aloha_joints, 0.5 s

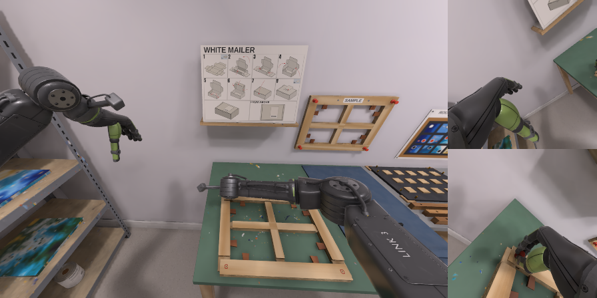R joints 81 11 -103 81 37 -69 87, 583 6 37, 12 -6 -99, 99 0 12, 0, tips 16 39 124, 24 54 125, 6 55 125, -10 43 56, -22 42 51. L joints 92 63 -59 102 75 -92 34, 503 331 336, 1 0 -100, -100 0 -1, 96, tips 15 12 123, 21 -106 124, 4 -106 125, -13 -107 122, -28 -104 102. Torso joints 400. Base. Camera 111 6 590, 84 4 -54, 5 -100 0
[1.614, 1.105, -1.036, 1.785, 1.310, -1.600, 0.601, 1.00, 0.015, 0.012, 0.123, 0.021, -0.106, 0.124, 0.004, -0.106, 0.125, -0.013, -0.107, 0.122, -0.028, -0.104, 0.102, 1.407, 0.195, -1.798, 1.421, 0.637, -1.202, 1.510, 0.00, 0.016, 0.039, 0.124, 0.024, 0.054, 0.125, 0.006, 0.055, 0.125, -0.010, 0.043, 0.056, -0.022, 0.042, 0.051, 0.400, 0.000, 0.000, 0.000]

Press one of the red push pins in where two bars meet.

[1.617, 1.107, -1.033, 1.789, 1.313, -1.604, 0.603, 1.00, 0.015, 0.012, 0.123, 0.021, -0.106, 0.124, 0.004, -0.106, 0.125, -0.013, -0.107, 0.122, -0.028, -0.104, 0.102, 1.419, 0.199, -1.806, 1.431, 0.654, -1.203, 1.514, 0.00, 0.016, 0.040, 0.124, 0.024, 0.054, 0.125, 0.006, 0.054, 0.125, -0.011, 0.042, 0.056, -0.022, 0.042, 0.051, 0.399, 0.000, 0.000, 0.000]
